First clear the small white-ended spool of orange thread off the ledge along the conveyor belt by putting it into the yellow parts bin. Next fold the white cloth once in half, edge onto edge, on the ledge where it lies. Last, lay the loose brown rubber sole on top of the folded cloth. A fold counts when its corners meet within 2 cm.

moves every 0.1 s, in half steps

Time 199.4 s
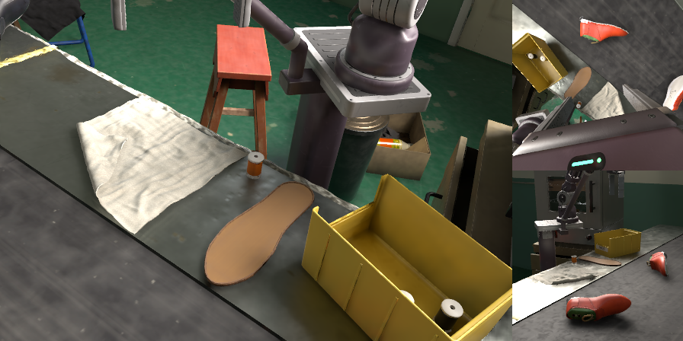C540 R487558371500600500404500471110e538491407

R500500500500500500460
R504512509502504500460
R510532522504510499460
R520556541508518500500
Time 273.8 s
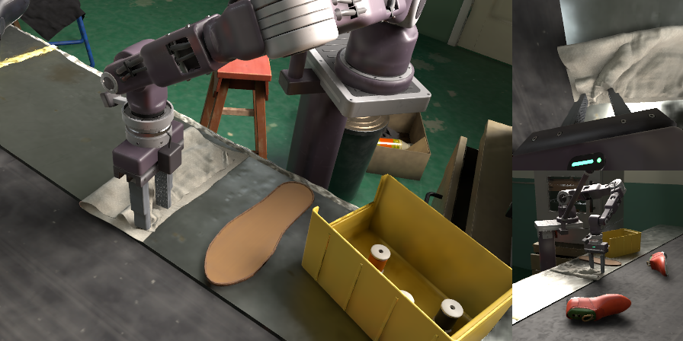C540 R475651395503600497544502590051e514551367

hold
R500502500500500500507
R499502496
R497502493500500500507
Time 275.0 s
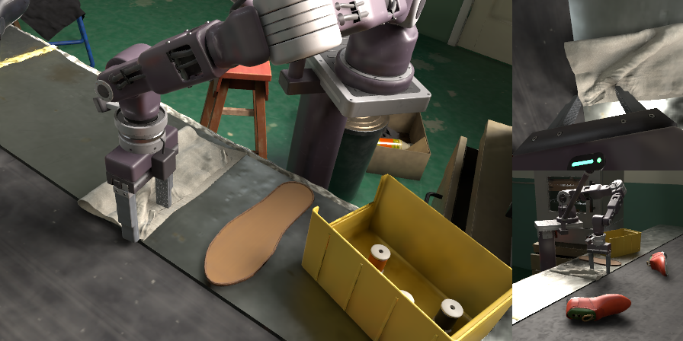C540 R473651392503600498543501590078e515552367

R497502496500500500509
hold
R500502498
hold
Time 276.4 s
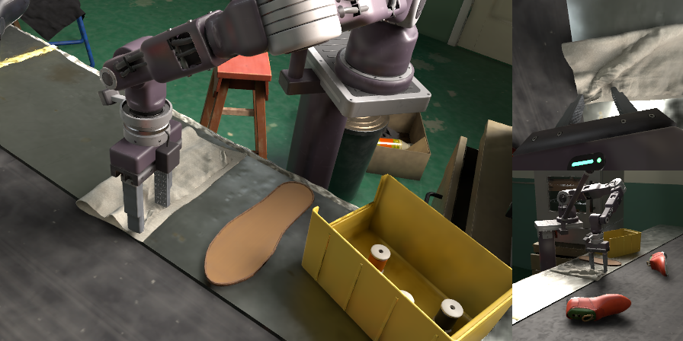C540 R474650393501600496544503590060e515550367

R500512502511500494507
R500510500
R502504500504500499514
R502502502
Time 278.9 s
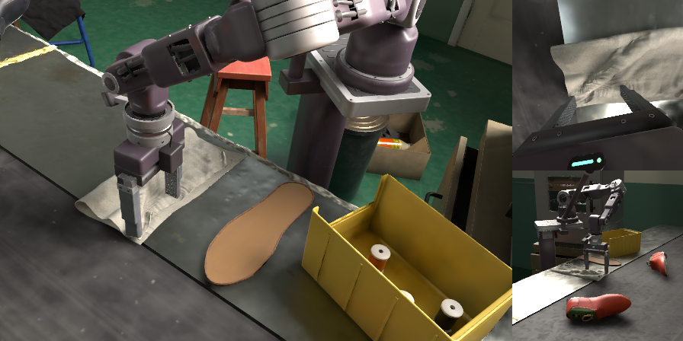C540 R475651396503600498544501590096e515551367

R503504506500500500506
R505504507
R505502507500500500506
R503502507
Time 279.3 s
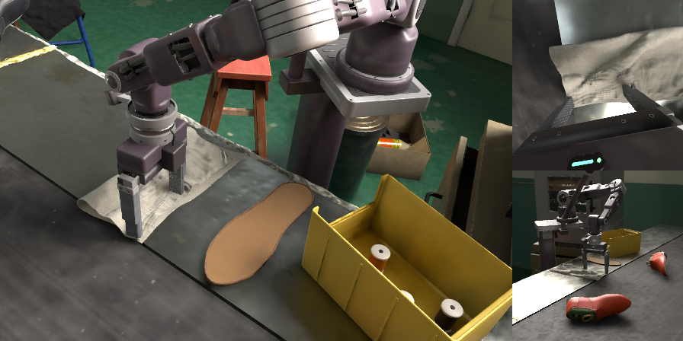C540 R476651397502600498543500590108e515551367

R503504507
R503504507
R503504506
hold
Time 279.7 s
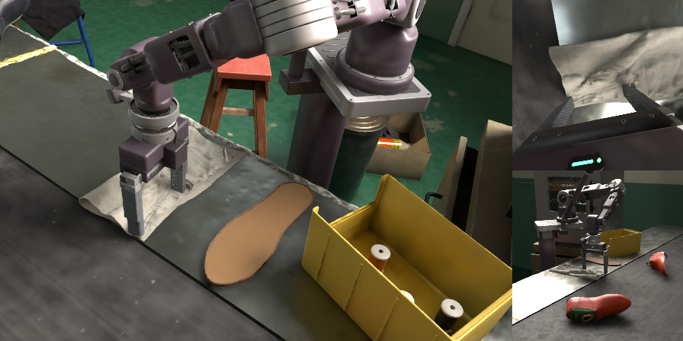C540 R477651398502600498543501590107e514550368

hold
R500504502
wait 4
R500486502
R505470507500502498490
R517468527500506500477
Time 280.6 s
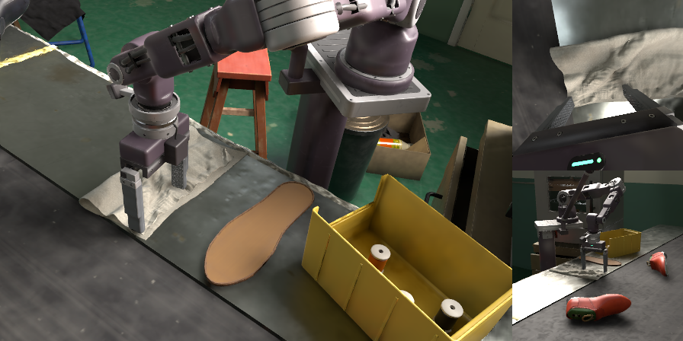C540 R477649399503600498544501590108e514548368

R532478549500512500500e494478511
R541488564500516500500e485484515
R544494569500516498500e475490519
R544498569502516498500
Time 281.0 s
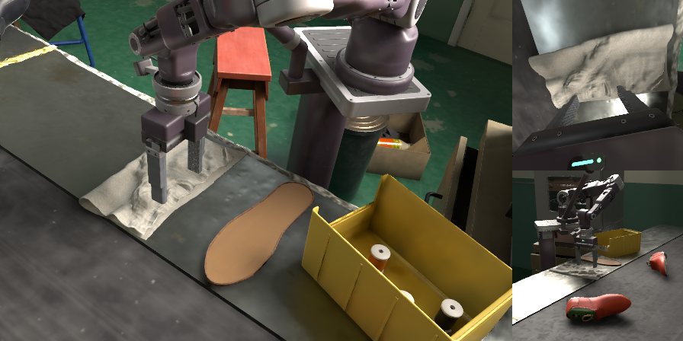C540 R484645410502600497552501585085e512544371

R541498566502516498500
R534498551502514500500
R523500534502508500500
R512500518
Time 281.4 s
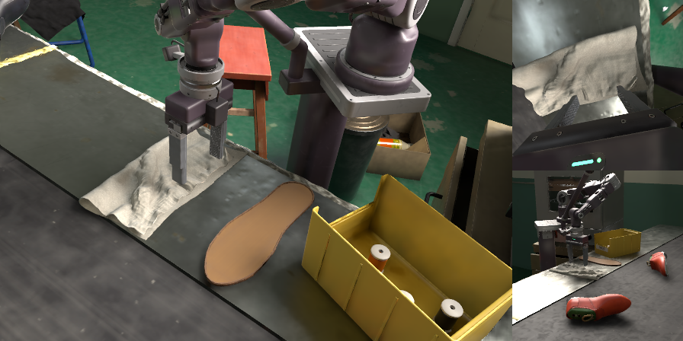C540 R491645421502600498559501580085e507543375

hold
hold
hold
hold
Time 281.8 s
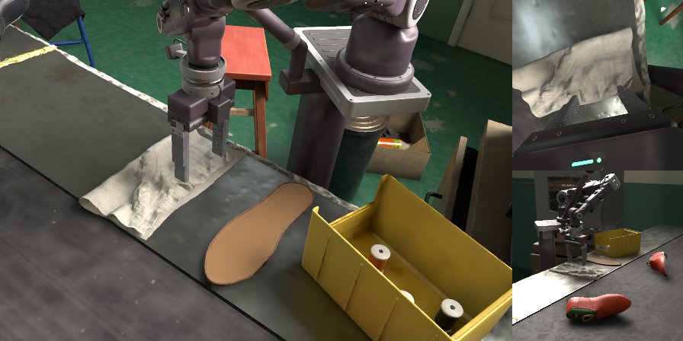C540 R491645422503600498560500580085e506543376

R497510493500504500500
R495518487500508500500
R493524487500508500500
R494524491500506500500
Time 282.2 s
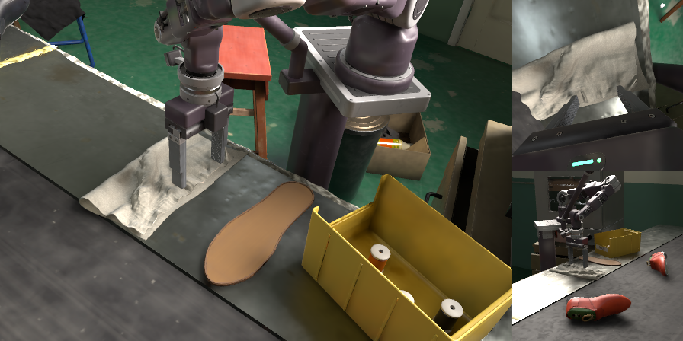C540 R491648420503600498563500578085e506545375

R497522494500504498500
R500516498500502498505
R500508500
R500504500
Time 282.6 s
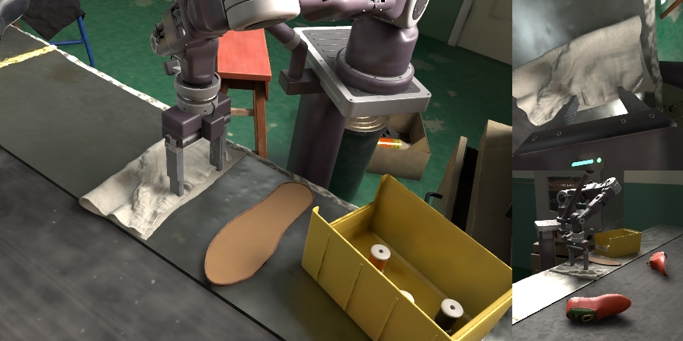C540 R490651419504600498564499577085e505548375

hold
R500502500502500500506
R500502502
R503502504500500500507
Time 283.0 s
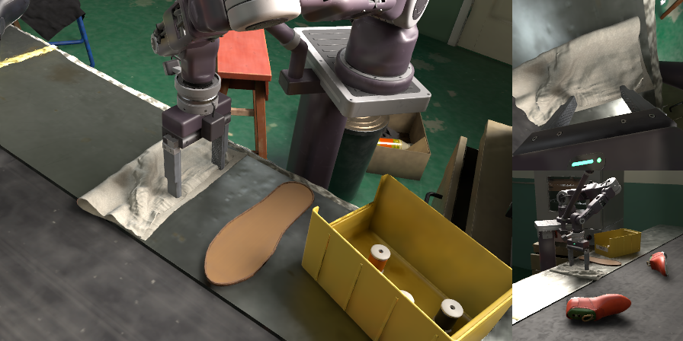C540 R490651419503600498564499577095e506548375

R505502507
R505502507500500500506
R505502507
R505502505
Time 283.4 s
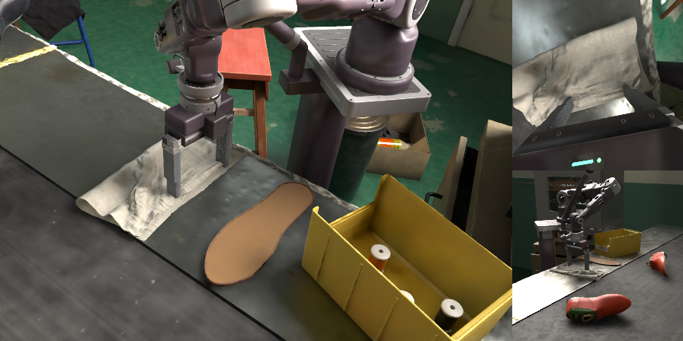C540 R491651420503600498564500577108e505548375

R505502507
R505502507
hold
R502502502
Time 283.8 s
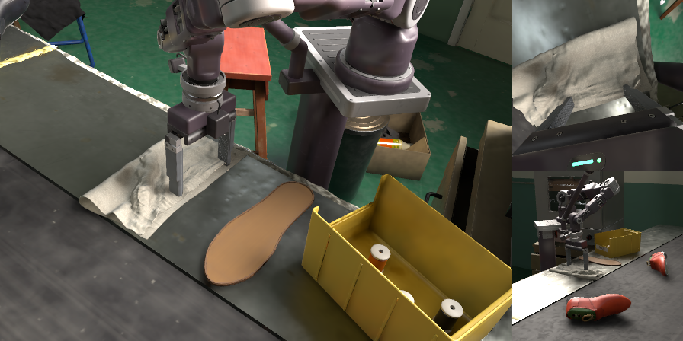C540 R492651421503600498564500577108e504548376

hold
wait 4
R505488503500498498490
R511474506499492494490
R522476510494482489490e490488512
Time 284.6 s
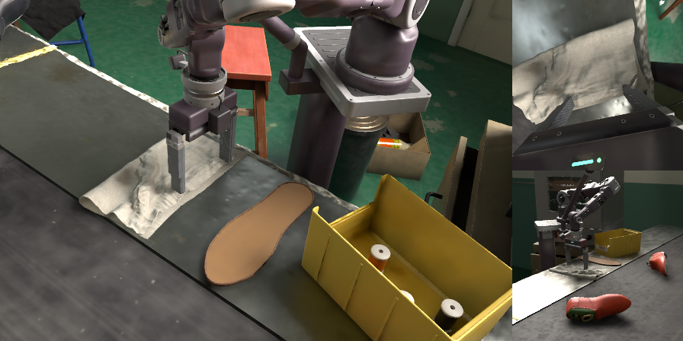C540 R493649422504600498562499578108e504546376

R532486516489474486500e479510516
R536496520489472484479e474528515
R536498520489472484500e478536510
R529498515491478485500e485534507
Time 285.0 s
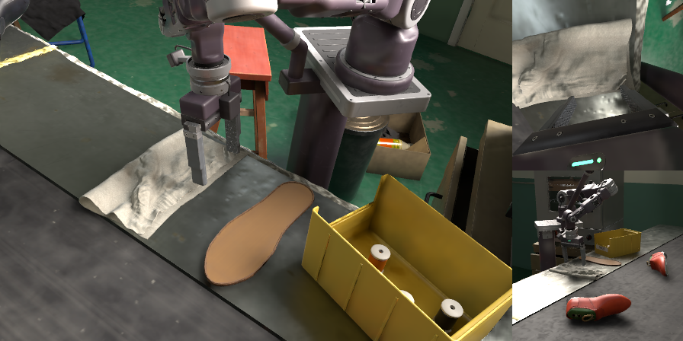C540 R500647425515599492547500588098e500550379

R520498510494486489500e491526504
hold
R502500502500496498500
hold
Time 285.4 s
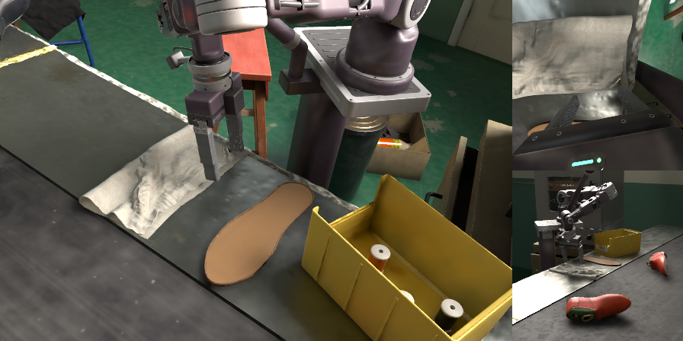C540 R502647426521597491541500591085e499553380

R500500500
hold
hold
R500508502e501516496
R498518502502500500500e502530491
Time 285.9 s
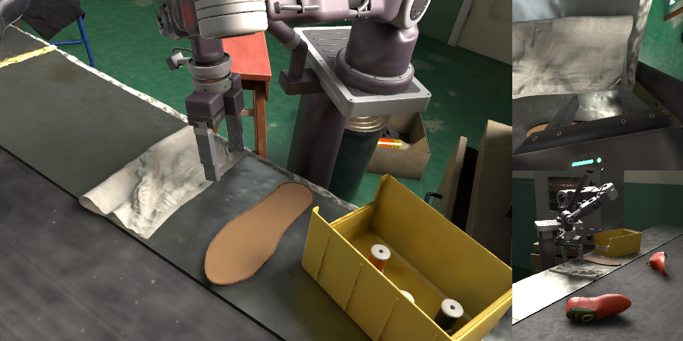C540 R502648427521597491540500592085e499554379

R498522502502498500500e504538489
R498520500502498500504e504534489
R498512500502498500500
R500506500
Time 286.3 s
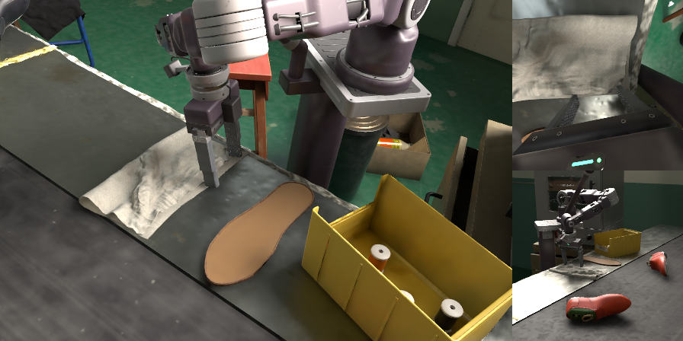C540 R502651427521597493539499592085e500560378

hold
R500504500500500500505
R502504502500504500500
R504504501502508500505
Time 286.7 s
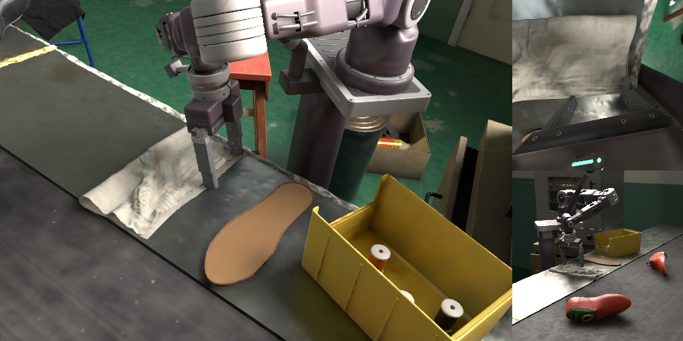C540 R502651427521597492540499591098e499560378

R507504503502512498500e500510500
R507504503502512498505e500516498
R507504503500510500500e498514500
R507504503500510500500e498510500
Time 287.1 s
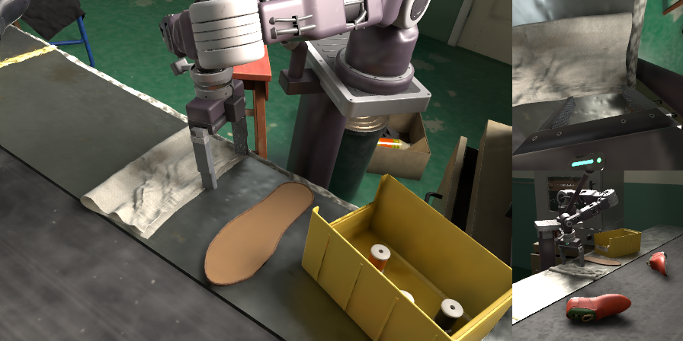C540 R503651427520597490546499589103e499562378

R507504505502510500500e498512500
R507504503502508500500e500516498
Re500514498
R502504502
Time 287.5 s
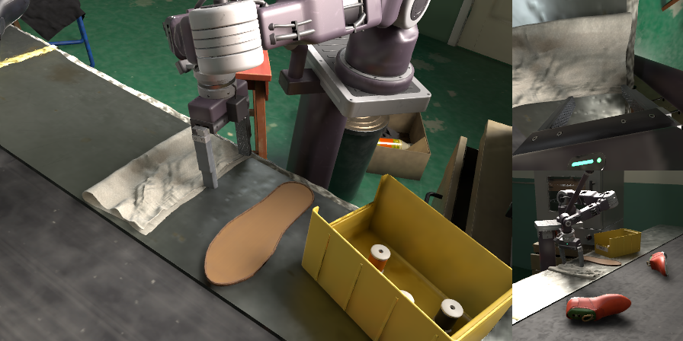C540 R504651428520598490550499586103e499563378

hold
R502504502500502498500
hold
hold
hold
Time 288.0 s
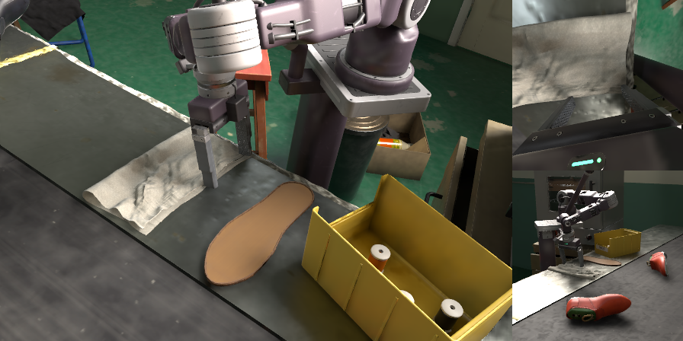C540 R504651428520597489551499586103e498563379

R496486499502504500500
R489468494506510499500
R477460476512526500500
R469464457518544501500e562474450
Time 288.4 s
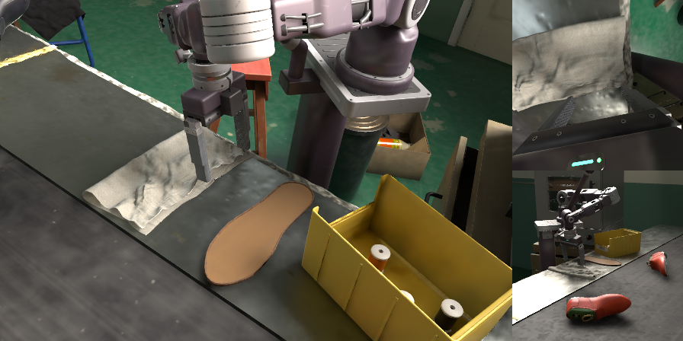C540 R501645425519598492561494579103e501559376

R467468443523556502500e575482443
R473468442523560502505e574488449
R488470445519562503500e569486458
R505472450515564505500e565486465
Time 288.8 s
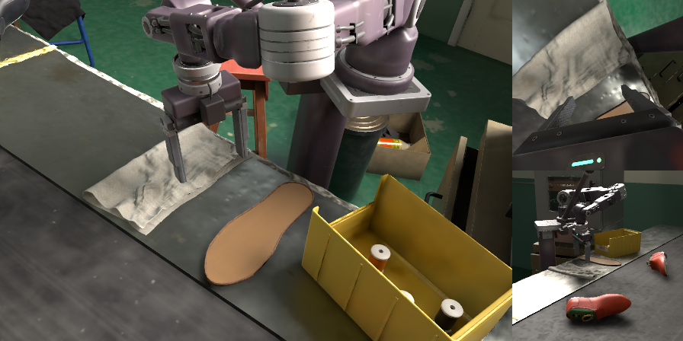C540 R497639414517599500587485547103e516556366

R522476455511564506500e565484469
R537478460508564509500e570482471
R548480464506564509500e574482474
R554480465504564509500e581482475
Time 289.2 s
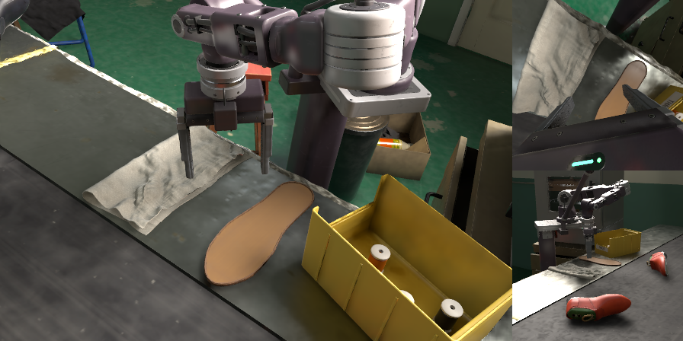C540 R504634406510599500599490504108e530552359

R556480465504564509500e589484477
R557480467504562509500e596486482
R555482469504560509500e601488487
R552482472501558508500e600490493
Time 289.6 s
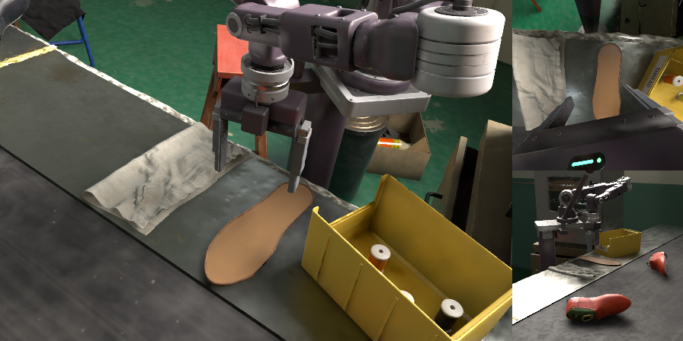C540 R514631400503600499594497466108e550549355

R541486478501544506500
R528490485501530504500
R513496493502514502500
R504500497
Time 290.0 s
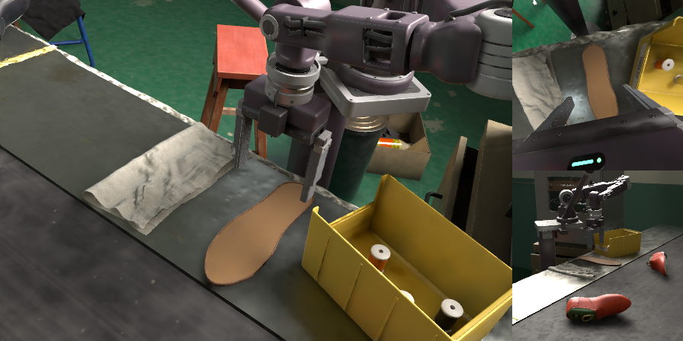C540 R520629397500600500584501445108e563549355

R500500500500500498500
hold
R500500500
hold
hold
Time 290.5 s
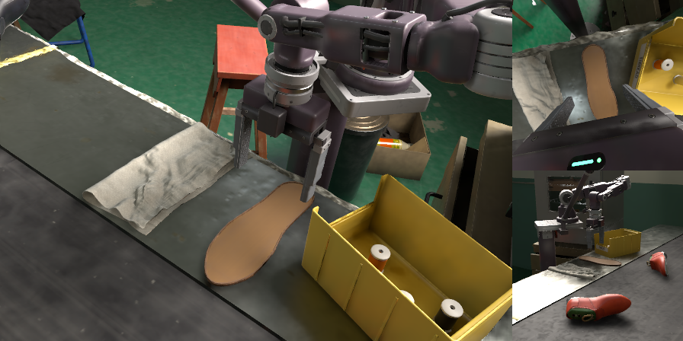C540 R520629397500600500584500445108e562549355

hold
R481508508499492496490
R459518518499482492500
R434528529499470486500
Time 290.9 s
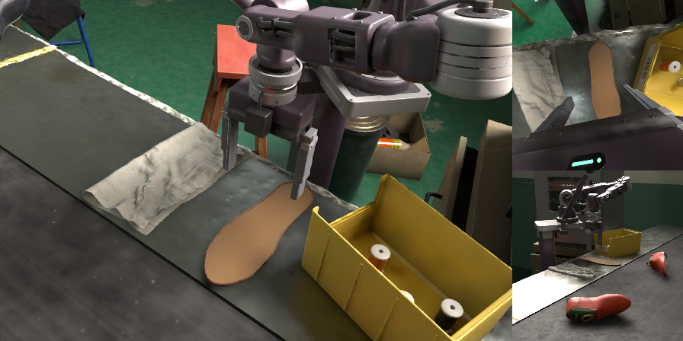C540 R515631399504600499588496452105e555549355

R418534538499460482500e355532517
R407538544498456480500e351540530
R410538552497456482500e361540541
R419534564490456488500e368530556
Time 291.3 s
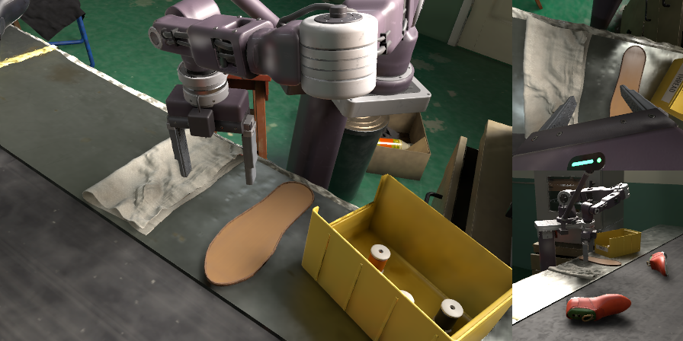C540 R500638407517599501596484477098e526556360

R434528580485460495500e376520566
R463522595483464505500e389508572
R492520599483466516500e408502572
R528518592486468523500e430502562
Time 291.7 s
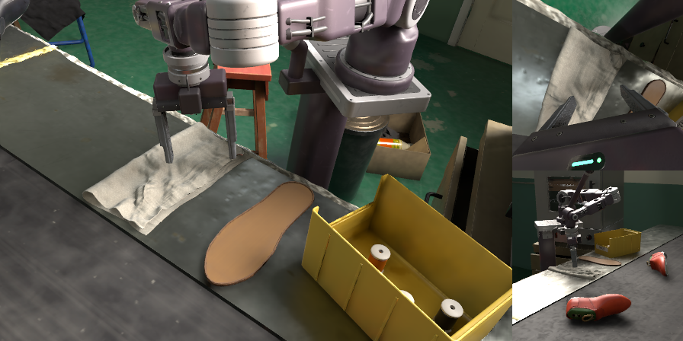C540 R492643427515599492599486507098e503559375

R551518578493472526500e448520549
R554512557498478523500e467540531
R537508536501486516500e481548518
R520504519e491534508
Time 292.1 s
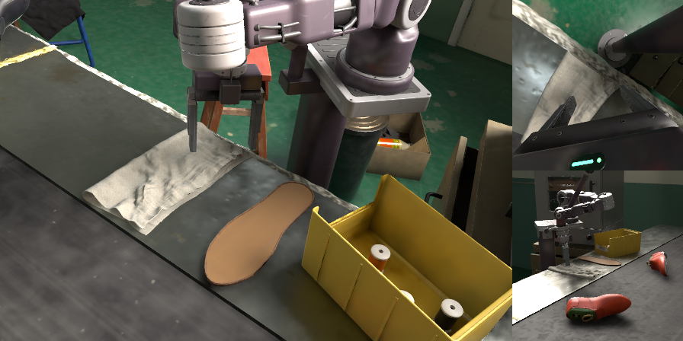C540 R501646437502600491598500521098e495565383

hold
hold
hold
hold
R491504494
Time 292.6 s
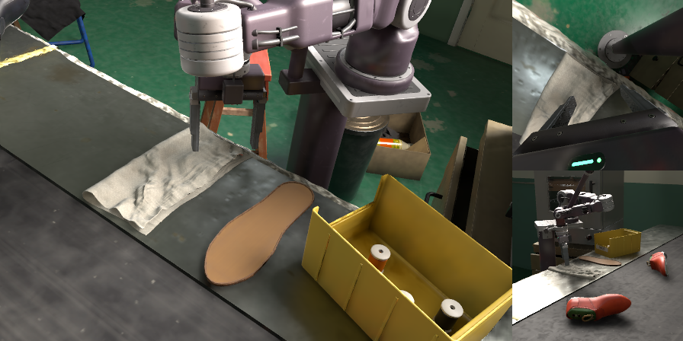C540 R501646437502600492598500521098e494567383

R479506488
R475508484
R477508486
R484510491
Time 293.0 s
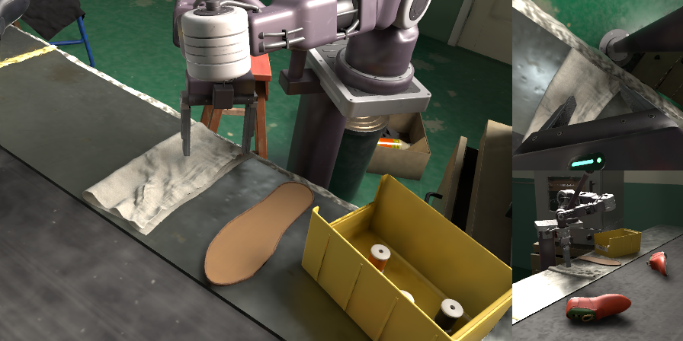C540 R497647435502600492598500521098e496566381

R491512496
R494512499
R492512500
R489510498
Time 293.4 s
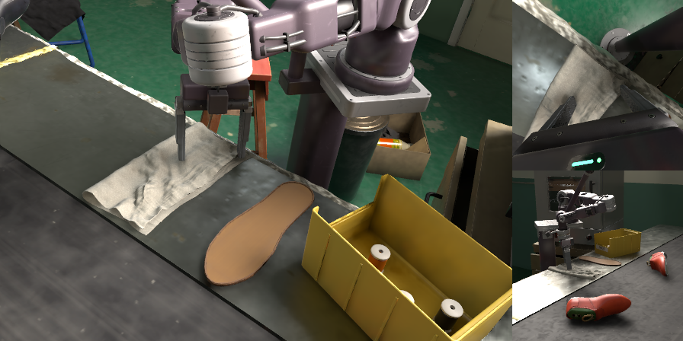C540 R495649434502600492598500521098e497568380

R489508496
R489504496
R487502498
R492504500
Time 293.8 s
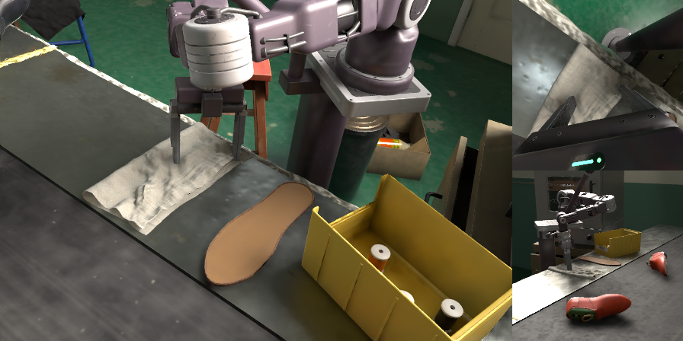C540 R493651433502600492598500521098e497568380

R496506499
hold
R498500498
R500490500e502500500
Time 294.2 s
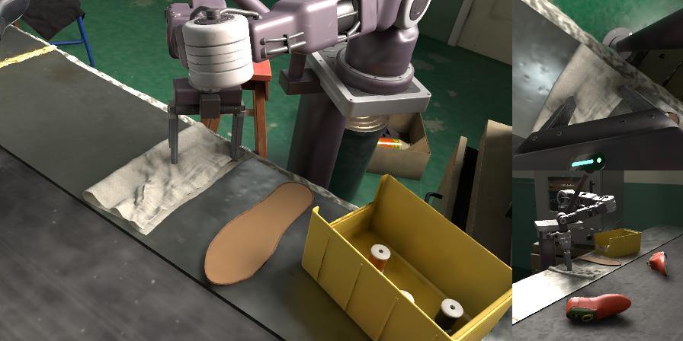C540 R492651433502600492598500521098e497568380

R506480501
R523474504
R534476508
R528486507
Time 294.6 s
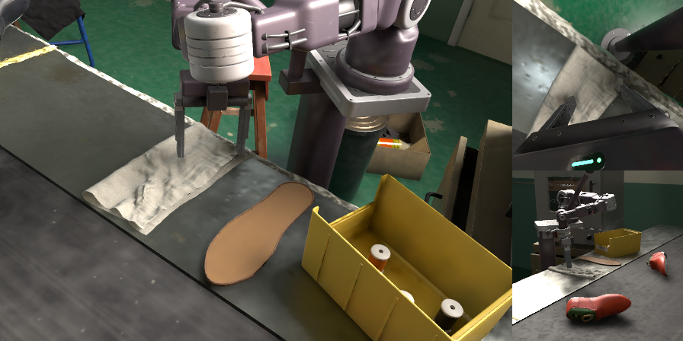C540 R496647434502600492598500521098e497566380

hold
hold
R502500500
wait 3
R500498502498486500464
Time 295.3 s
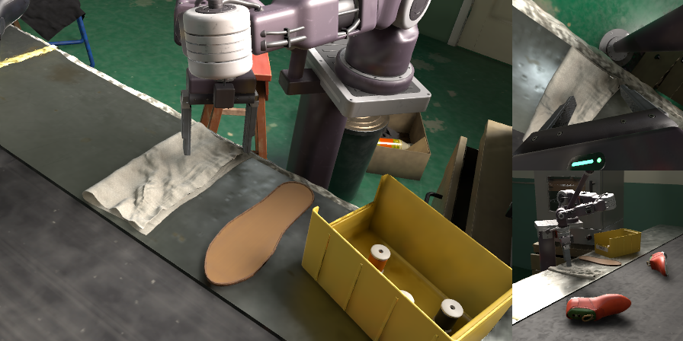C540 R498646434502600492598500521098e497566380

R501496504496470499500
R501496504495454497500e492508510
R501494506495442495500e493510507
R503494506495436495500e493508507
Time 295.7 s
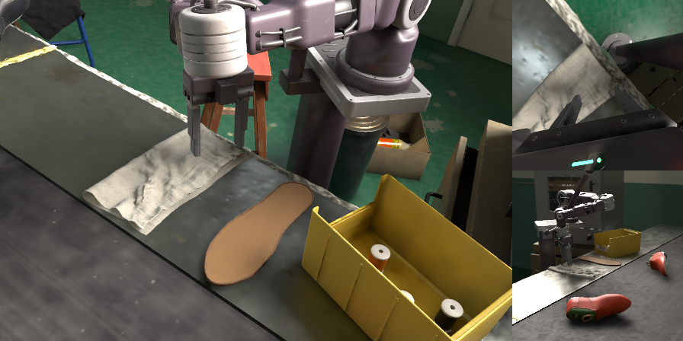C540 R498645435505599490590499543073e495566382

R505494507493434495500e493504507
R507496507493432495500e496506503
R509498506495432495500e502508498
R513498506497434493500e508510490
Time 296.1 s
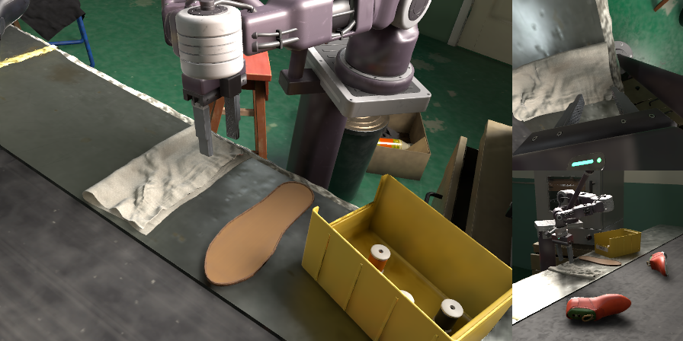C540 R499644436515598490557500582062e494568383

R518500507497434493500e512510488
R520502508499434492500e515512483
R522504508499434494500e521514480
R522504506499436494500e524514477
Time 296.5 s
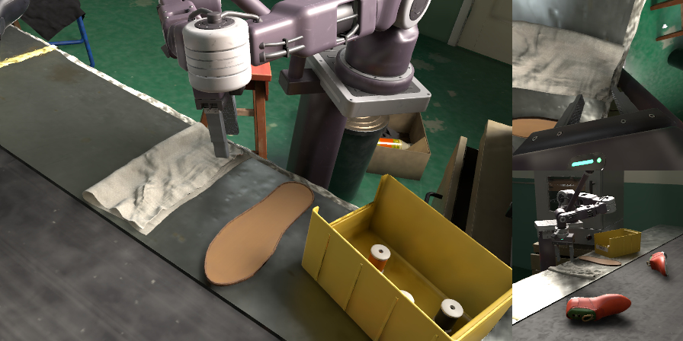C540 R503644438522597497515499599062e497570380

R523502506499440494500e524514477
R517502505499452494500
R511502504499468496500
R504502501500484498500
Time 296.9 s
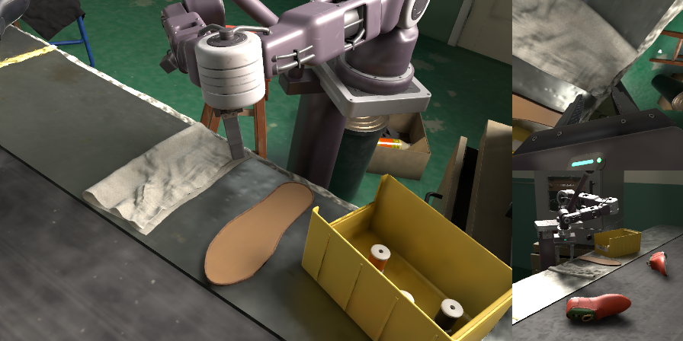C540 R506645439525597505481500598062e501572376

R502500502
hold
hold
hold
R500510500500500500492
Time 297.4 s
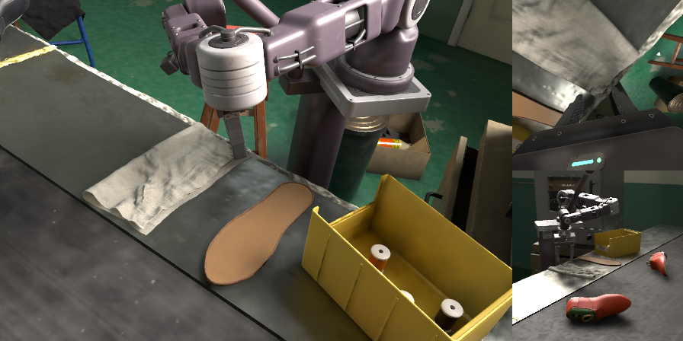C540 R507645439525597505479500598062e501572376

R502520500
R502524500
R502522500
R500516500
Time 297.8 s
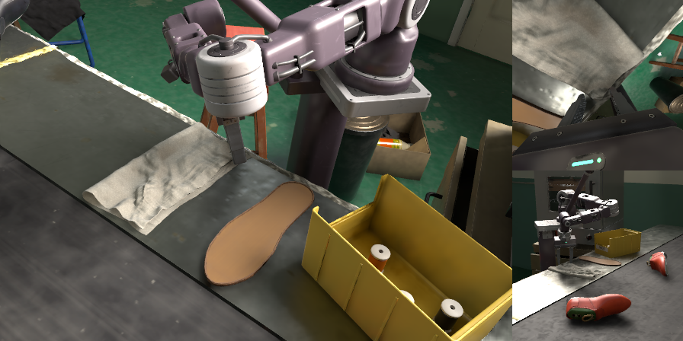C540 R507649439526597505479500598054e501575376

hold
hold
R500500500500500500484
hold
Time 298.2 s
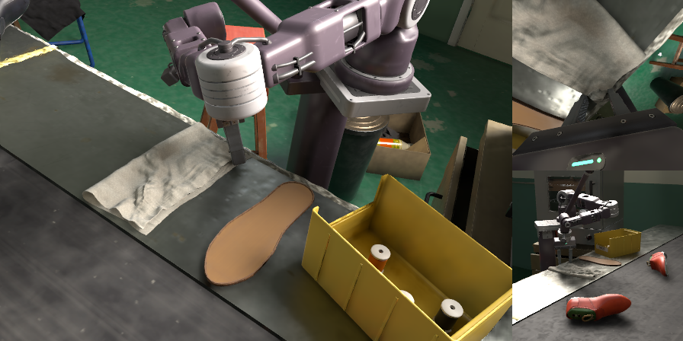C540 R507650439526597505479500598038e501575376

hold
hold
R500500500500500500484
hold
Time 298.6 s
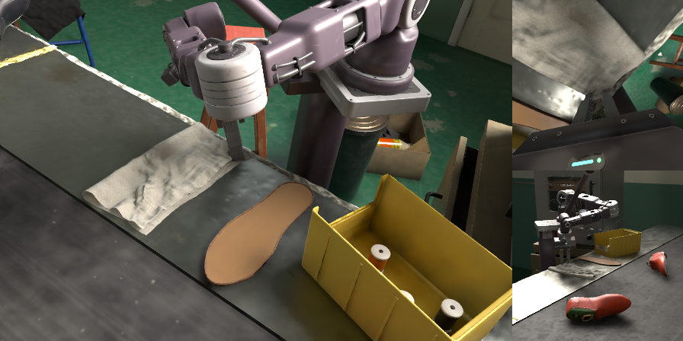C540 R507650439526597505479500598022e501575376

hold
hold
R500500500500500500487
hold
R500500500500500500492
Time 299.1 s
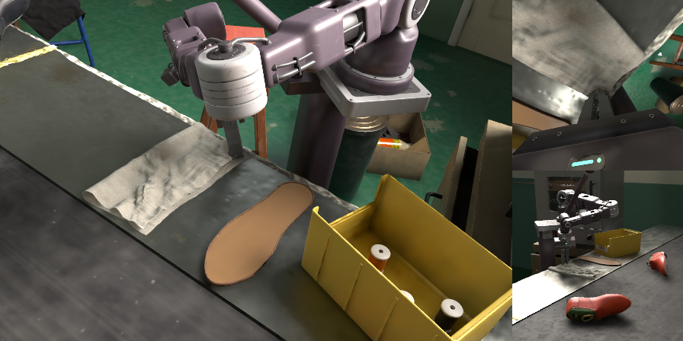C540 R507650439526597505479500598008e501575376

hold
hold
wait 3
R502490500
R502480500502500498540
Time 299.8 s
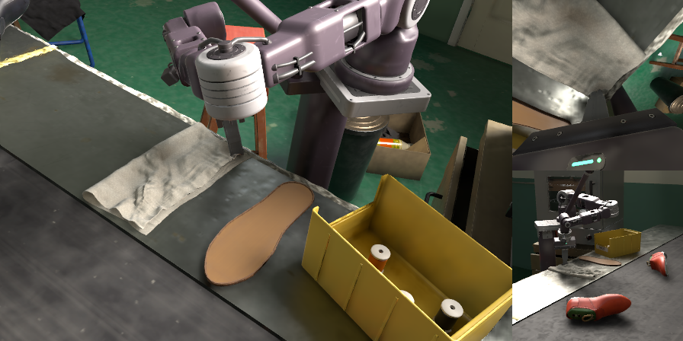C540 R507650439526597505479500598000e501575376

R506478501503500493540e504494497
R511482502502500489540e504502497
R513486502502500487540
R508492500502500489526
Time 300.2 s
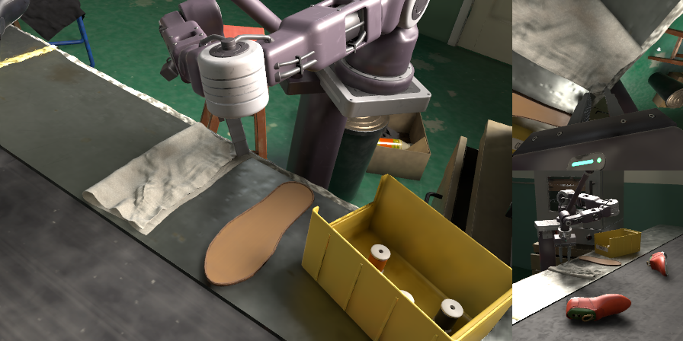C540 R509646439531595507479500598040e502574376

R504496501
hold
hold
hold
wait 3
